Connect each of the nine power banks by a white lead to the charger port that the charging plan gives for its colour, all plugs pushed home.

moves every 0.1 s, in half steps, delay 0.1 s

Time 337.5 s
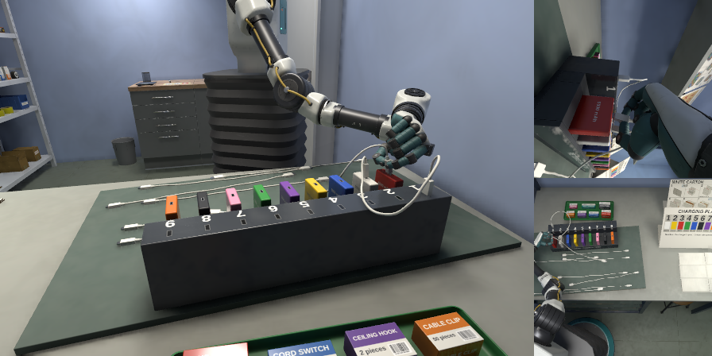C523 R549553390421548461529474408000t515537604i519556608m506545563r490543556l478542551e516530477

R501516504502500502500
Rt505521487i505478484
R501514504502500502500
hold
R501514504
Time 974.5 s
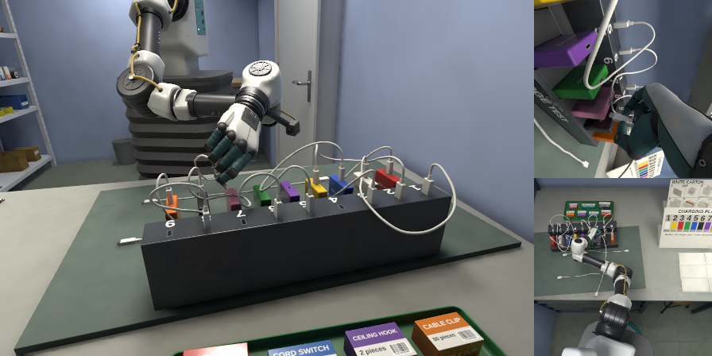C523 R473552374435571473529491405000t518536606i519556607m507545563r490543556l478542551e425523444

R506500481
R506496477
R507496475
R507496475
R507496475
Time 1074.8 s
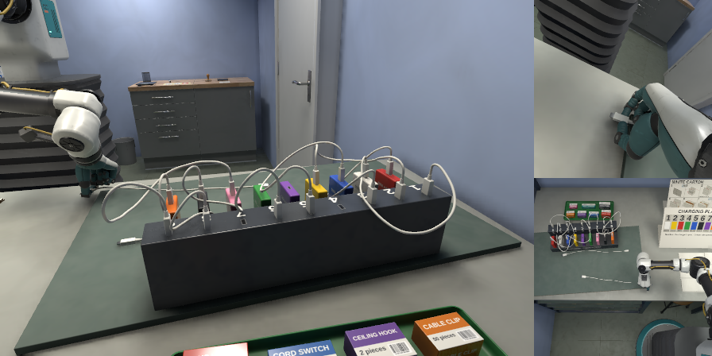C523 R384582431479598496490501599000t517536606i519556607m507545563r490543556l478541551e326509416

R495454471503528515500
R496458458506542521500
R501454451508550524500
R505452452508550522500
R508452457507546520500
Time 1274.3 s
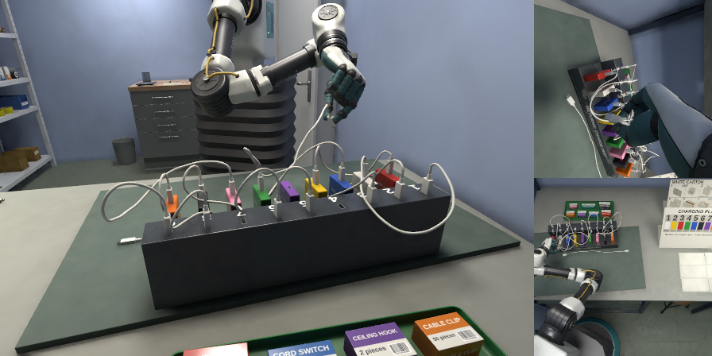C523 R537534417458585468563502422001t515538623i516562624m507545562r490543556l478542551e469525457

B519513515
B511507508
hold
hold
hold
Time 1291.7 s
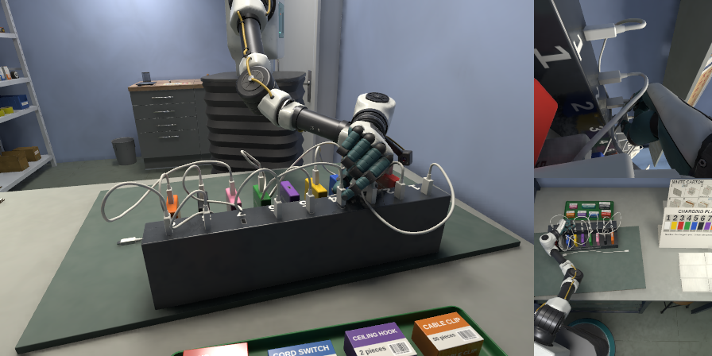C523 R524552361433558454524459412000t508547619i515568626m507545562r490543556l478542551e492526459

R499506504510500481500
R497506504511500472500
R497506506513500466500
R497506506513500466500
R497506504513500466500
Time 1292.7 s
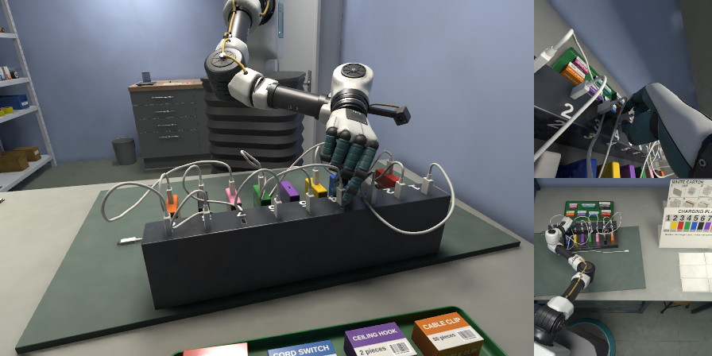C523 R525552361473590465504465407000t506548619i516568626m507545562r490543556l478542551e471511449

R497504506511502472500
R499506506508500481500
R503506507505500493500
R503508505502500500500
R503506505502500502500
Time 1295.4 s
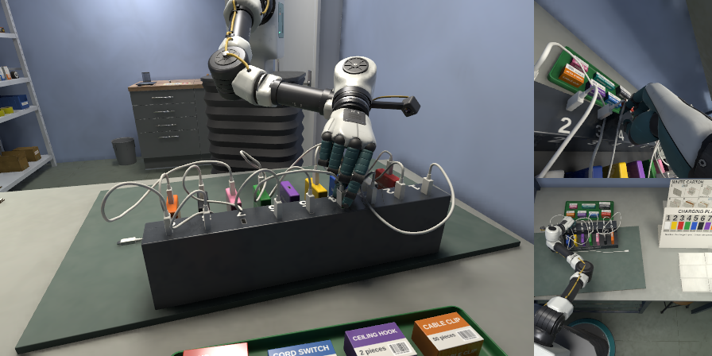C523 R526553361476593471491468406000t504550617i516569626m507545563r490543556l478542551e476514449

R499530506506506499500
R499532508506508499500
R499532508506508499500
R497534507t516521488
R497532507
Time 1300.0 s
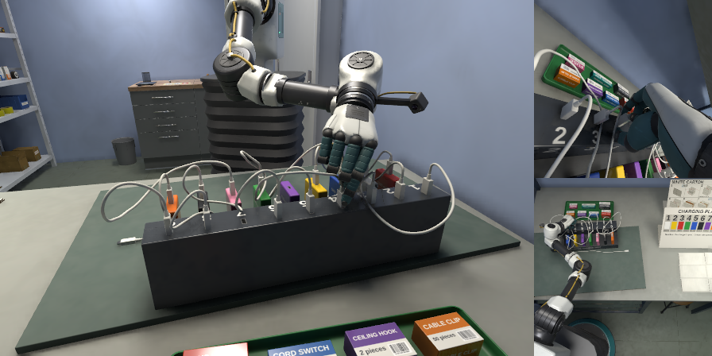C523 R526551360474593474486470406014t515528623i515569626m506544577r490540566l478540558e480514449

Rt507483502m500500499
Rl500499501
Rt506483502
Rm500499499
R501510506502500500500t502492502m500499498
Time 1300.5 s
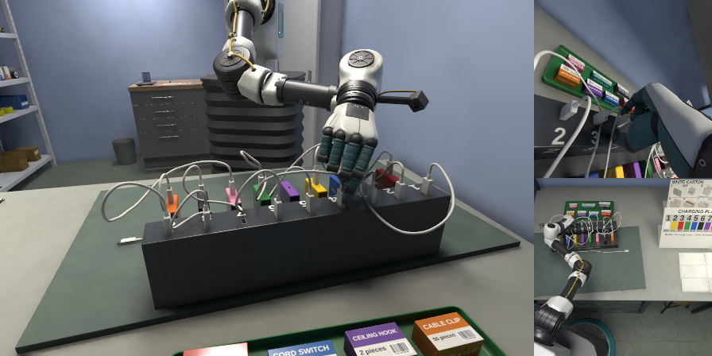C523 R526551359475593474486470406016t516525624i515568625m506544576r490540566l478539559e480514449

R501504504506496503500t501502500i501494499m500500497r500501498l501500499
R502496502509490504500t500504500m500500497r500500497l501500497
R500486500511482506500t499498500i500501500m500500501r500501500l501500500
R498478500513478508500t499498501m500500501r500500501l500500501
R496474501515476509500i499504501r500500502
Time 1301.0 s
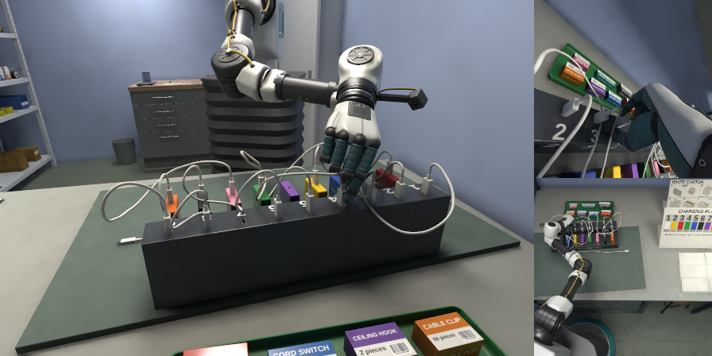C523 R526550359473594479495477403013t516526624i515566625m506544574r490540565l479539558e476509446

R496476501517476509500t500499500
R496476499517474509500i500501500
R498478498519474510500
R498482498517476509500
R498484498515480507500
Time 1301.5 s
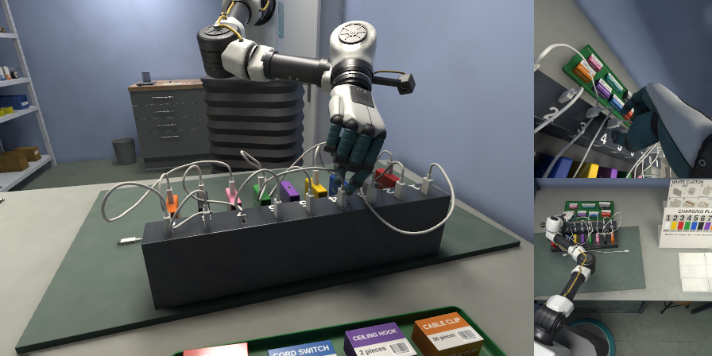C523 R525546359469594486518492402017t515525624i515569625m506544574r490540566l479539559e472498442

R498490502507488503500
R497492504
R499496504500498500500
hold
hold
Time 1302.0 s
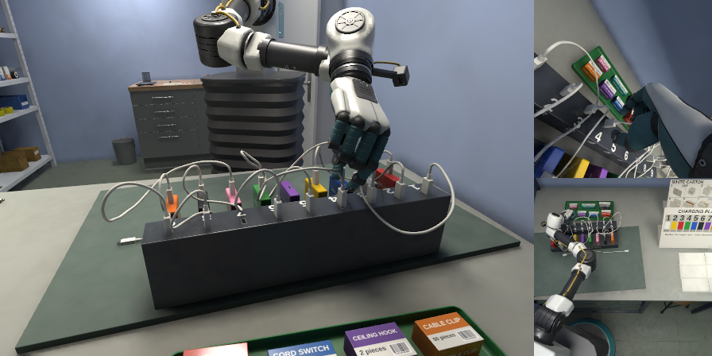C523 R525544358468594489526497403017t515525624i515569625m506544574r490540566l479539559e471495441

R497496504
Rt500499501i500502501
Rt500490502i499512502
Rt500481502i499521502
Rt500470499i500530498
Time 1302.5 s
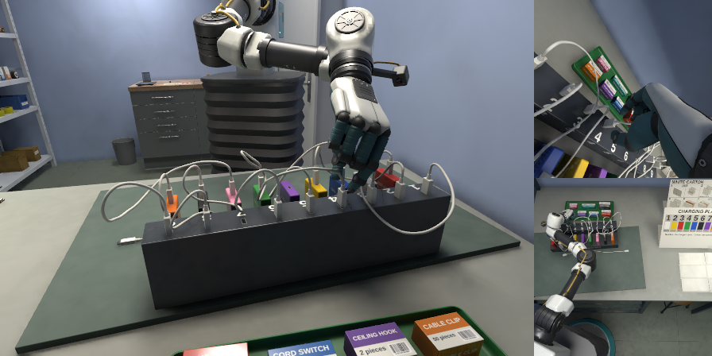C523 R525544358468594489526497403025t515520626i515576627m506544574r490540566l479539559e471495441

Rt501475498i501520498
Ri501514497
Rt500491498i500506499
Rt499495499i500505499
hold
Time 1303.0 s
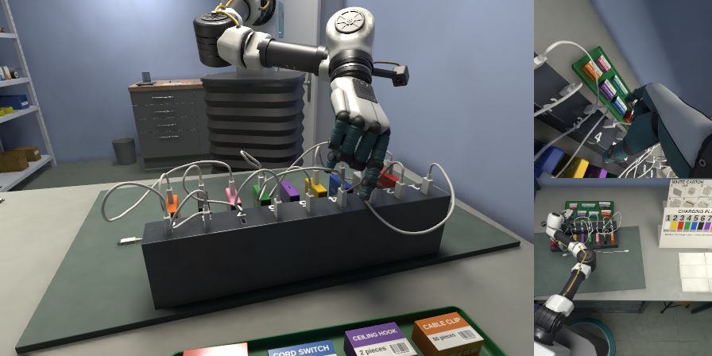C523 R525544358468594489526497403069t516490624i515604624m506544574r490540566l479539559e471495441

hold
hold
Rt500505501i500494501
Rt500513501i500483498
Rt501514501i500484497
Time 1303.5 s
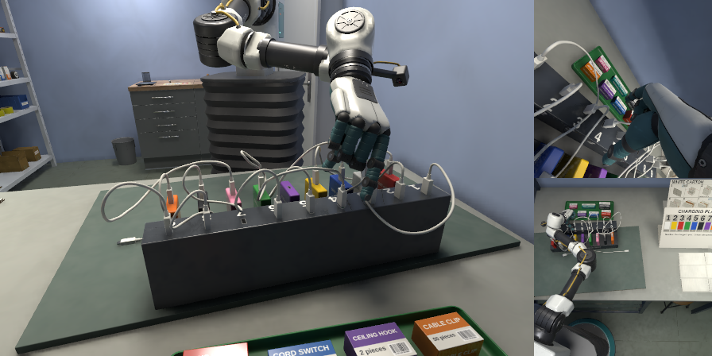C523 R525544358468594489526497403064t515492624i515598625m506544574r490540566l479539559e471495441

Rt501511501i500486490
Ri501487484
Rt500501497i501488487
Rt500505493i501489492
Rt500510486i501490498
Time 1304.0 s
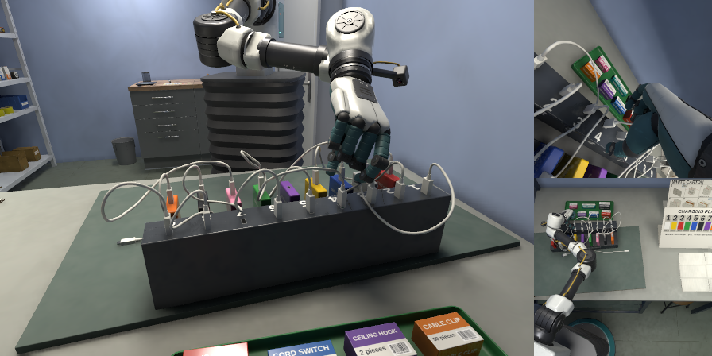C523 R525544358468594489526497403040t516505623i516575608m506544574r490540566l479539559e471495441

Rt500511484i501495500
Rt500510487i500495500
Rt501510493i501496500
Rt501510498i500497500
Rt500504500i500499500
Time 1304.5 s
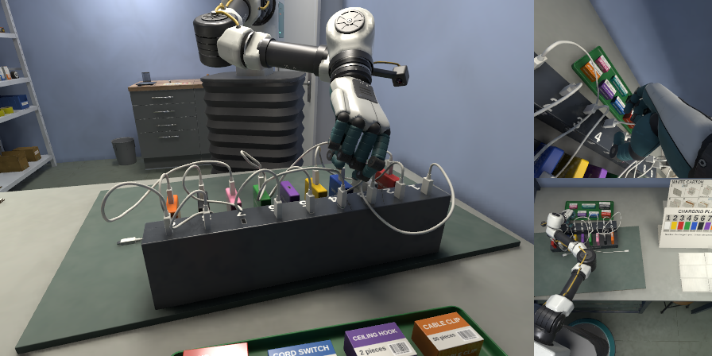C523 R525544358468594489526497403018t517522606i518566607m506544574r490540566l479539559e471495441

Rt500501499i500497499m500500498r500500498l500500499
Rt500502500i500499500m500499500r500500499l501500500
Rt501503500m500500501r500500501
Rt501504501r500500501l500500501
Rt500501500i500499500
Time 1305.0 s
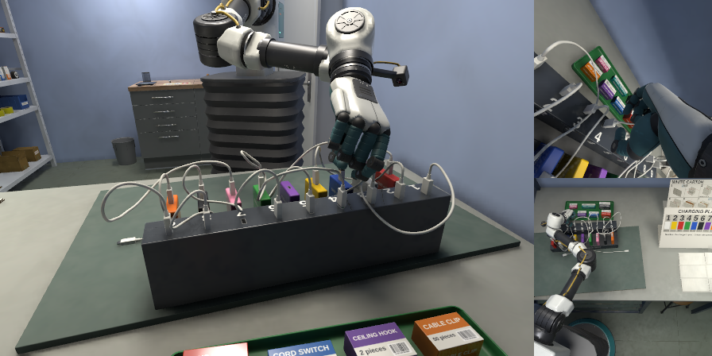C523 R525544358468594489526497403013t517526607i517565608m506544574r490540566l479539559e471495441

Rt500503499i500497499m500500498r500500498l500500498
Rt500500499i500499500m500499500r500500499l501500500
Rt500501500i500501500m500500501r500500501
R495504503m500500501r500500501l500500501
R492512500
R488518500500500502500
R488518498
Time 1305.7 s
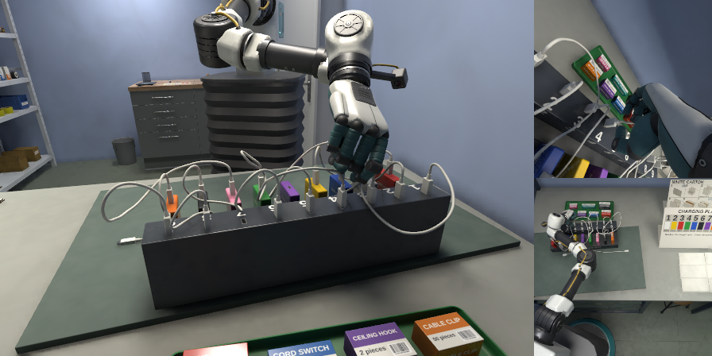C523 R524546358468594489526497403011t517528606i518565607m506543574r490540566l479539559e471496441

R492512500
hold
hold
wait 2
Rt500505500i500495500
R500498502
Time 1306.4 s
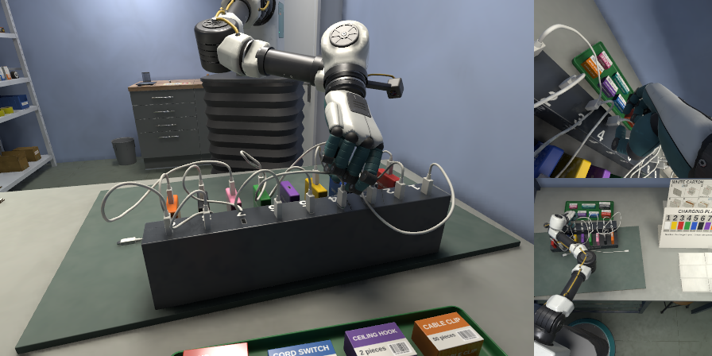C523 R522549357467594488526497403011t517528606i518565607m506543574r490540566l479539559e471498442

hold
R499498504i500495500
Rt500501500i500495500
Rt500502500
Rt500503500i500495500
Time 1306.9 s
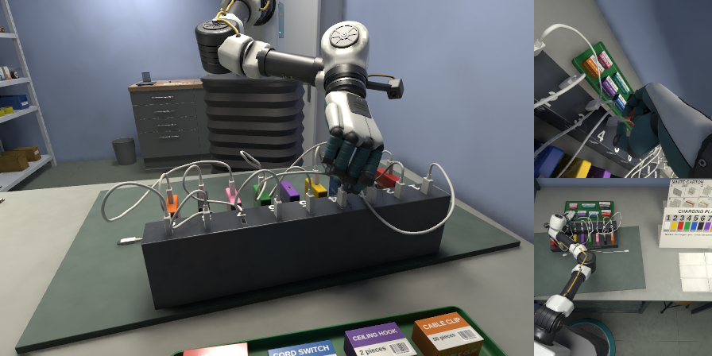C523 R522549357467594488526497403002t517533607i518558608m506543574r490540566l479539559e471498442

Rt500503500i500495500
Rt501503500i501495500
Rt500503500i500499500
Rt500503500
R497500504t500500499i500497499
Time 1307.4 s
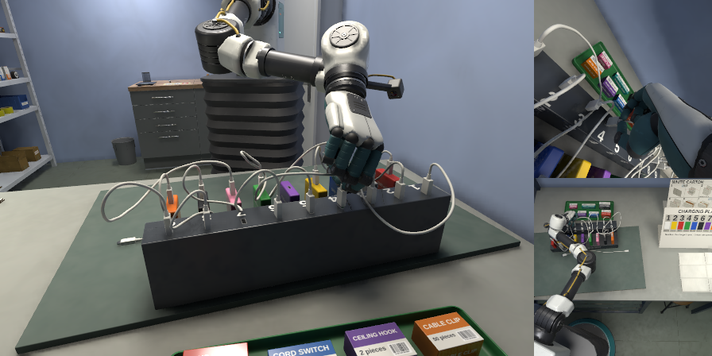C523 R522549357467594488526497403000t517537607i519554608m506543574r490540566l479539559e471498442

R497506504t501502497i501494497m500500498r500500498l500500499
R497512504t501503497m500500497r500500497l501500497
R499516504i501494497m500500497
R499520504t501505498m500500497r500500497
R497524504t501506498i501493497m500500497r500500497l501501497
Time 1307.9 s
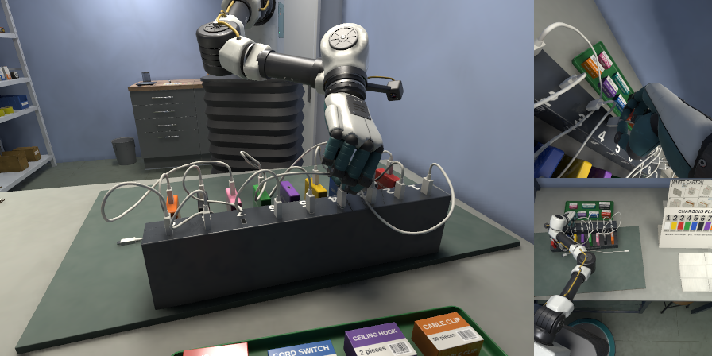C523 R523550357468594488526496403000t517536605i519553607m507543570r490540563l479539557e473501443

R497526506t501507497m500500497
R497526506m500500497r500500497
R497530506m500500497r500500497l500500498
R497532504m500500497l500500498
R497534504m500500497r500501497l500500498
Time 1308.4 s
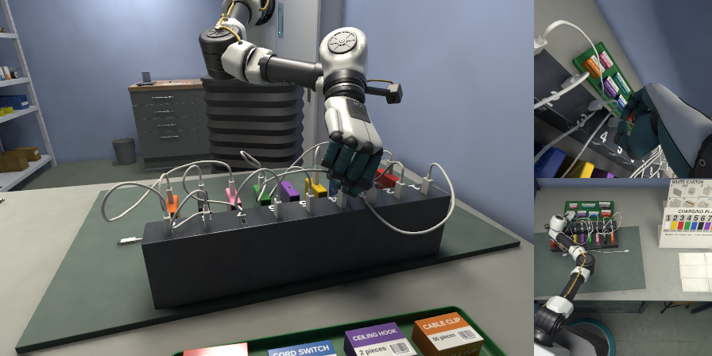C523 R523551357468594487526495404000t517536605i519553606m507543566r490540559l479540553e474502443

R497536504
hold
Rm500502499r499501499l500501499
hold
hold
R502510500502500500500r500502499l500501499
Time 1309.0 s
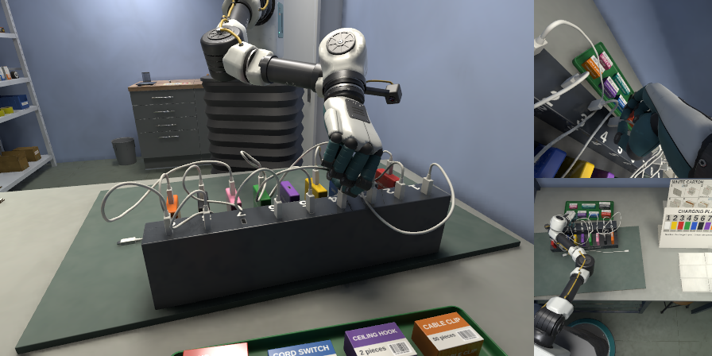C523 R523551357468594487526495404000t517536604i519553606m507545563r490541557l479541551e474503443

R499518504
R497516504502502502500
R499512506t501508498
Rt501504499i501498499m500500502r500499502l500499501
Rt500497502i499507501m500498506r500498506l501499503
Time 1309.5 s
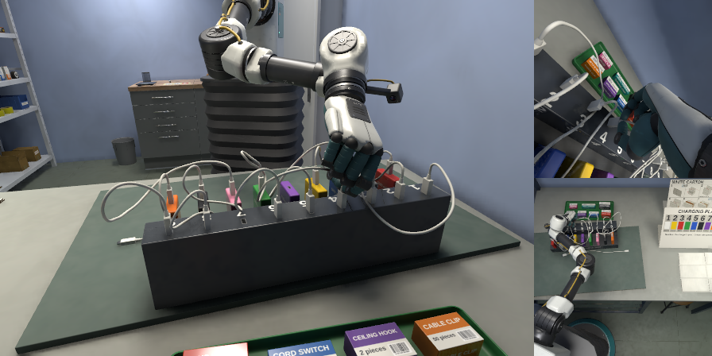C523 R523551357468594487525496403000t517535605i519552606m507545563r490543556l478542551e473502443

Rt500493501i498514501m500497508l501498507
R499510504t500492502i498515502m499499509r500498508l500498505
Rt501490503i498514503m499500507r500499505l500499503
Rt501490504i499505501m499501507r500500504l500500502
Rt502490504i499500500m500501505
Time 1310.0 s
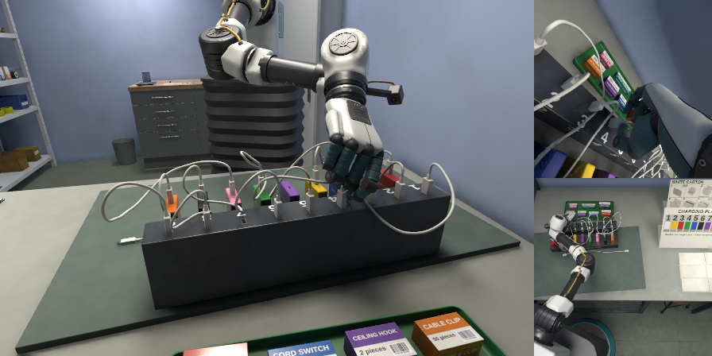C523 R523551357468594488525496403011t516530604i517569608m506543574r490540565l478539557e473502443

Ri500498500m500501504r500500501
Rt500498502l500500502
Rt499503500m500501502
Rt499504499
hold
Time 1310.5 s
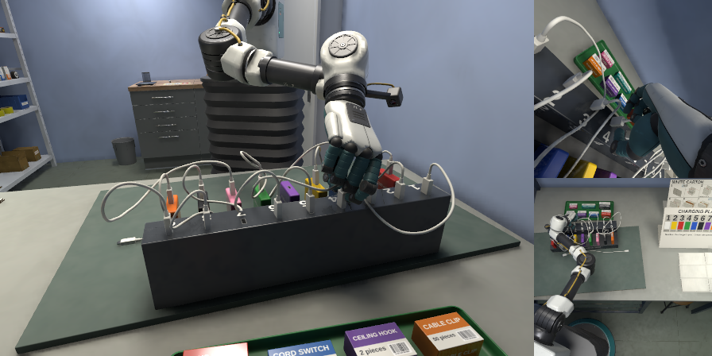C523 R522552357467594488525496403015t517525607i517567608m506544576r490540566l478539559e473502443

Rt500502499m500501501
R499490504t500504500i500496500m500500499
R503476505
R505458505500498500500t500500499i500498499m500500499
R507442505498498500500t501503498i501496498m500500497r500500498l501500498
R511426508t500498499i500498499m500500499r500500499l501500500
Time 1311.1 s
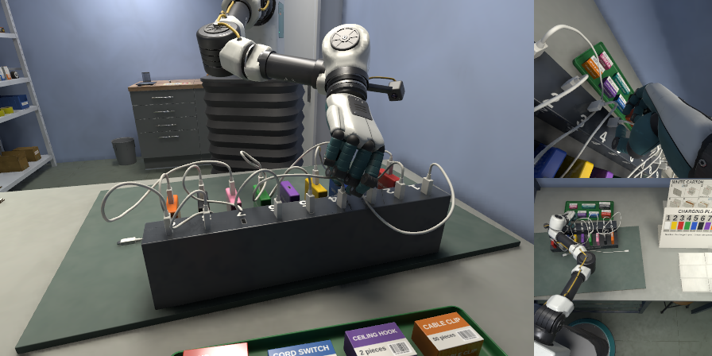C523 R523547357468594488526496403010t517529606i518564608m506544574r490540566l478539560e471495441

R516414513t500501500i500496499m500500499r500500499l501500499
R522404524499502508500t500500501i500501501m500500502r500500501l500500501
R523400541495502517500t500502500i500499500m500500501
R521414563487502526500t500501501i500502501m500500501
R511436581475500536500
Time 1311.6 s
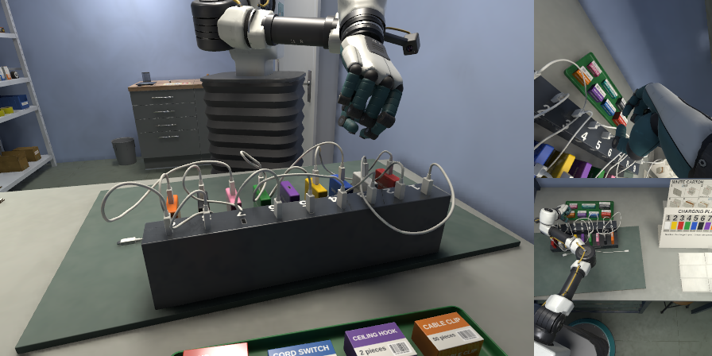C523 R528526362461591485526495404007t518531606i518562607m506543574r490540566l479539559e473489439

R504466598465498536500
R498488609458496531500
R492504619454494520500
R489514622456490508500
R494524609468490496500
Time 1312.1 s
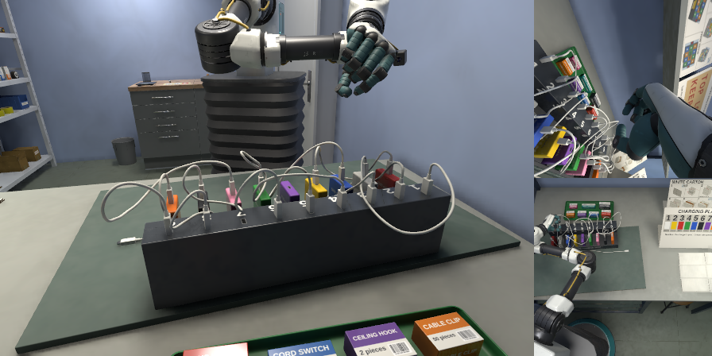C523 R528519387443569456532470410008t517531607i518563608m506544574r490540566l479539559e468502444

R503534580491496484500
R516536536514502478500
R528526491535510478500
R535512466546514482500
R535500464550514481500
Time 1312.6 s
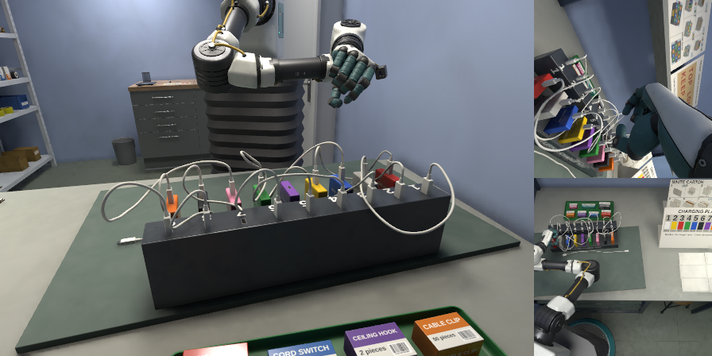C523 R531527397453579461527470408008t517531607i518563608m506544574r490540566l479539559e470508446

R531492473544512480500
R526486482538510481500
R520488492531506485500
R515486497523504488500
R510490500516502493500
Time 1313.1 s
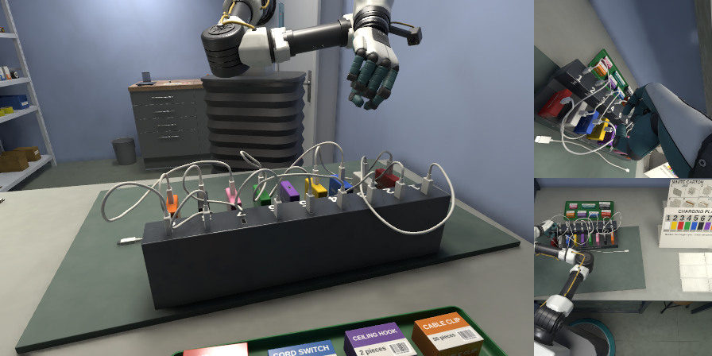C523 R538526392463593494516500401008t517531607i518563608m506544574r490540566l479539559e476499441

hold
hold
hold
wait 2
R502496502
hold
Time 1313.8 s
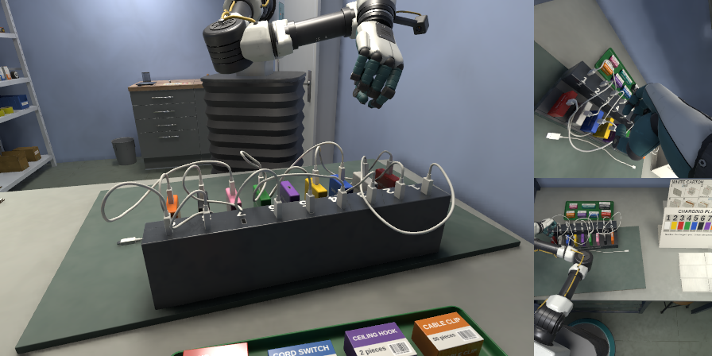C523 R539526392465594499516505401008t517531607i518563608m506544574r490540566l479539559e477499441

R502498502
R502498502
hold
hold
hold
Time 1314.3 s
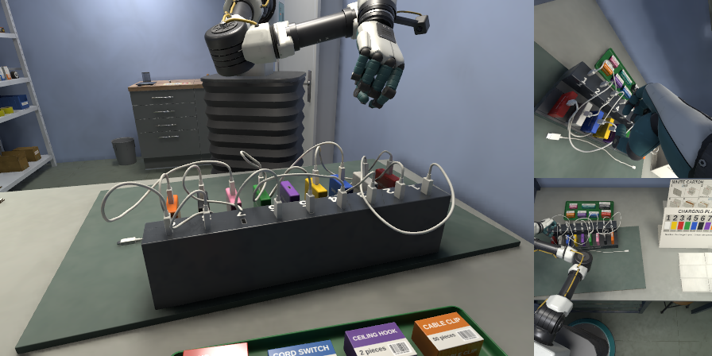C523 R539526392465594499516505401008t517531607i518563608m506544574r490540566l479539559e477500442

B497499500
B493498501
B488497501
B482496502
B477494502
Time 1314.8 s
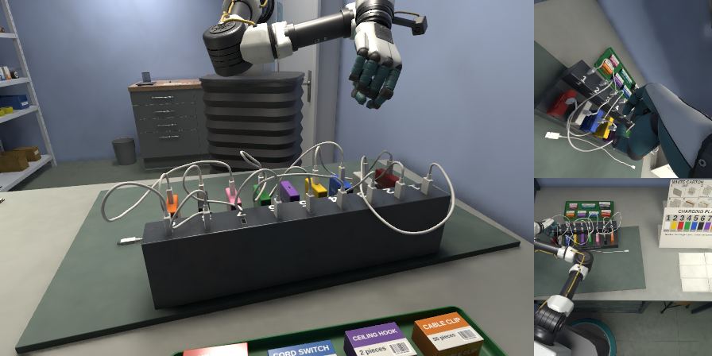C523 R537526392465594499516505401008t517531607i518563608m506544574r490540566l479539559e472499441

B472493503
B467492503
B464490504
B460489505
B456488505
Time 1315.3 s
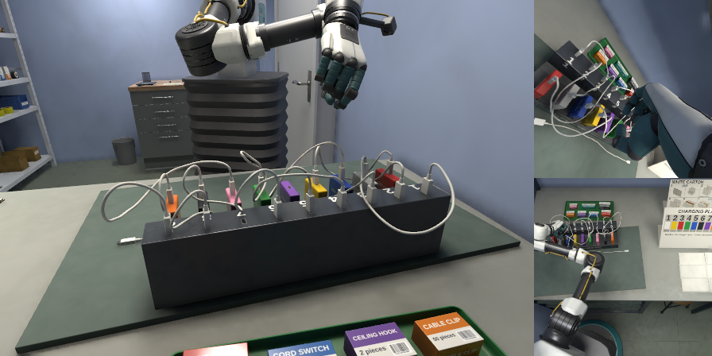C523 R521525393465594498517505402008t517531607i518563608m506544574r490540566l479539559e455499441

B453488505
B450487505
B448486506
B445486506
B443485506
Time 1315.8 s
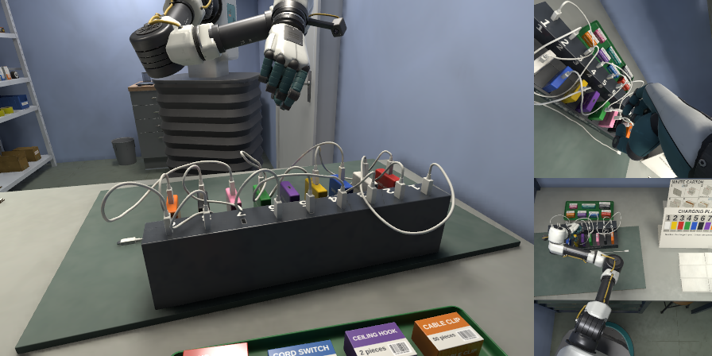C523 R496526393465594498519505402008t517531607i518563608m506544574r490540566l479539559e429500440

B442485506
B442485506
B441484506
B441484506
B441485507
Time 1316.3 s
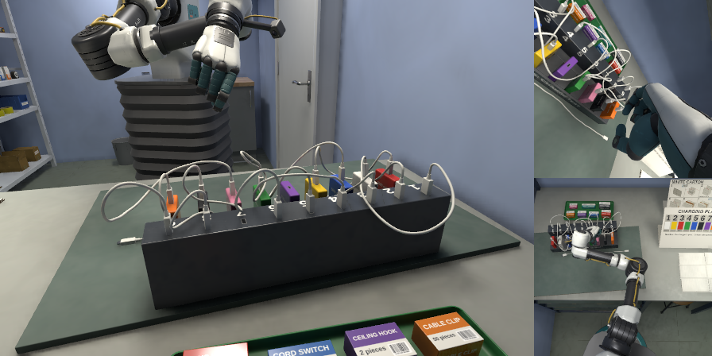C523 R467526393466594497522505402008t517531607i518563608m506544574r490540566l479539559e399500438

B442485507
B444485506
B447486505
B449487505
B451487505
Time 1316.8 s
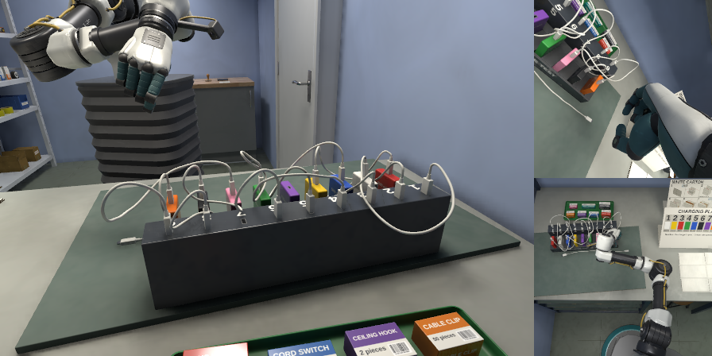C523 R438525392466594496524505403008t517531607i518563608m506544574r490540566l479539559e370500435

B454487505
B458489505
B461490504
B466491504
B470492503
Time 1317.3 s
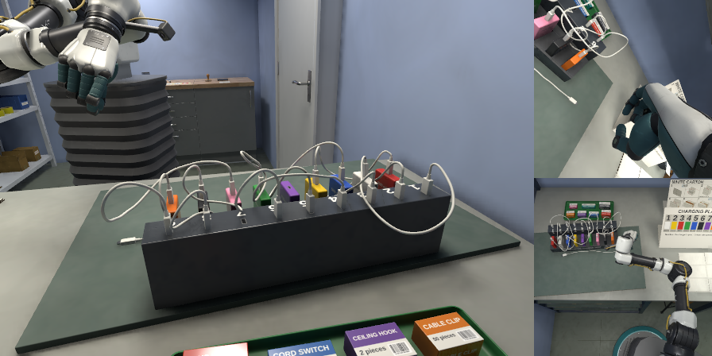C523 R417525390466594496526505403008t517531607i518563608m506544574r490540566l479539559e349500433

B475494503
B480495502
B485496502
B490497501
B495499501
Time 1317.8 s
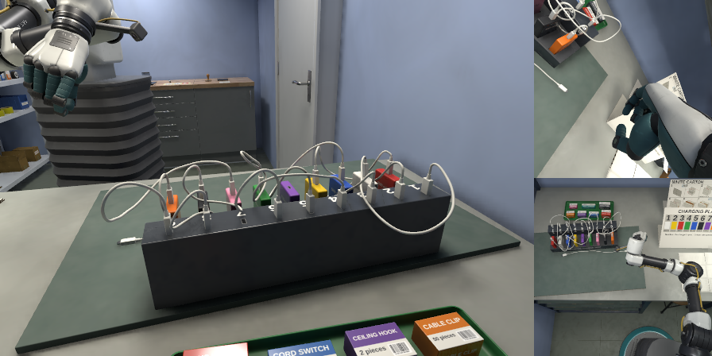C523 R406525390466594495527505404008t517531607i518563608m506544574r490540566l479539559e340500432

hold
hold
hold
hold
hold
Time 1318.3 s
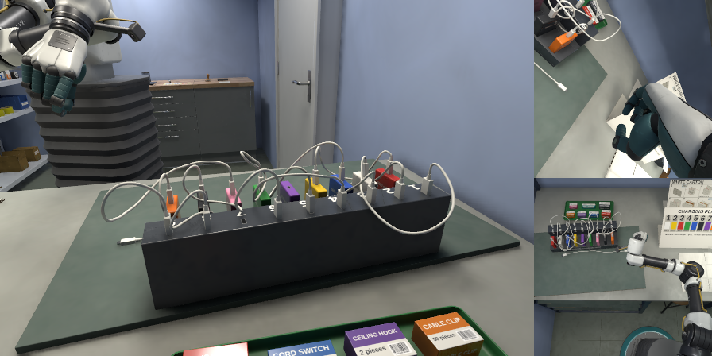C523 R407526390466594495527505404008t517531607i518563608m506544574r490540566l479539559e339500432

hold
hold
hold
R502500502
R508516501501500496500
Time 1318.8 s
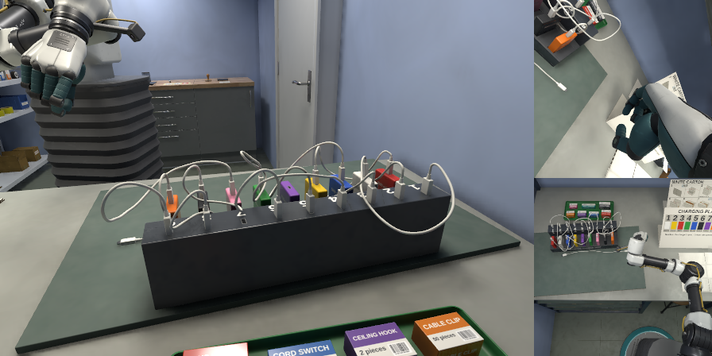C523 R406526390466594495527505404008t517531607i518563608m506544574r490540566l479539559e339500432

R516536499501498492500
R524556500503498486500
R533572500503496484500
R538584495504498480500
R541588489504498480500
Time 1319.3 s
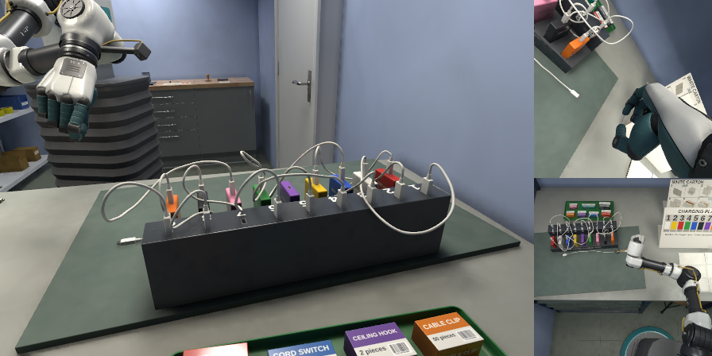C523 R413541389477597497529504404008t517531607i518563608m506544574r490540566l479539559e341510437

R541588479502498480500
R542586469502498480500
R542586461502498480500
R542582459502496480500
R539572467501496484500
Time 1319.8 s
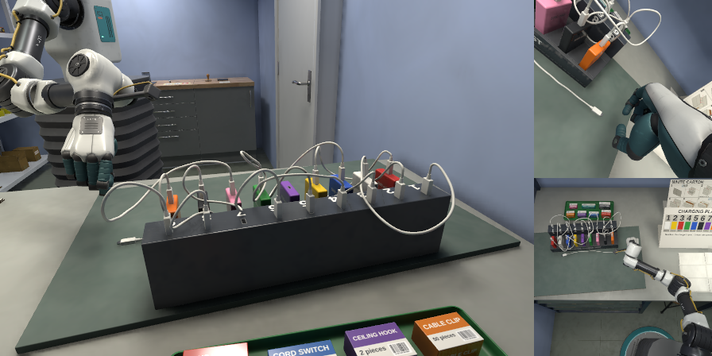C523 R425564380493600500531502405008t517531607i518563608m506544574r490540566l479539559e350521446

R533564476500496488500
R525548488500496492500
R517534495497496493500
R510514500
hold
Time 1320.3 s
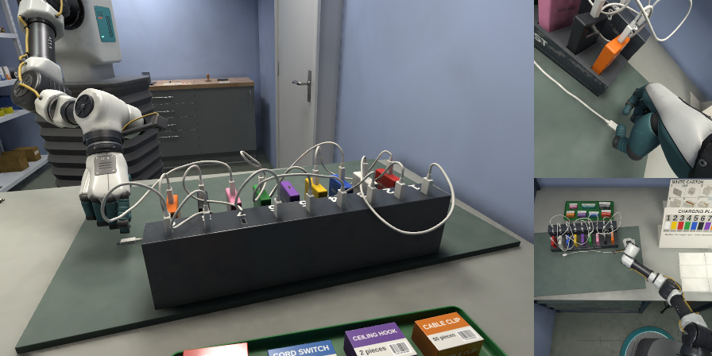C523 R431576377500600500535500406008t517531607i518563608m506544574r490540566l479539559e359524451

R498496502
hold
hold
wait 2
R498494502
hold
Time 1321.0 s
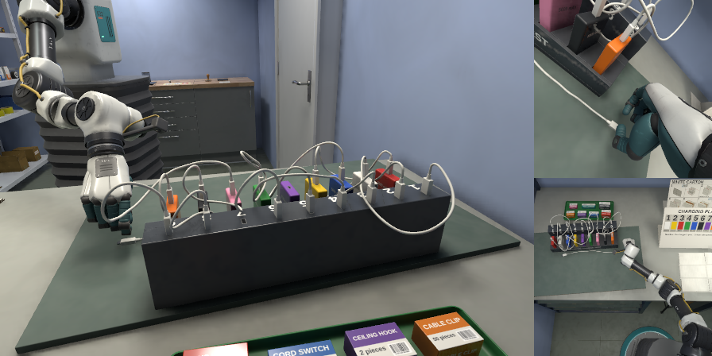C523 R431576377500600500535500406008t517531607i518563608m506544574r490540566l479539559e359524451

hold
hold
R498508502500508500500
R497522504502514498500
R499528506502512498500
R499524504500508500500
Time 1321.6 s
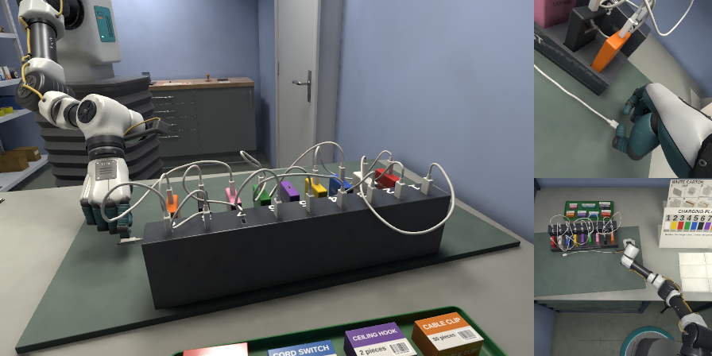C523 R431579377500600501529501404008t517531607i518563608m506544574r490540566l479539559e361525453

R499520504
R498514502
R498510502
R498504502
R499500504
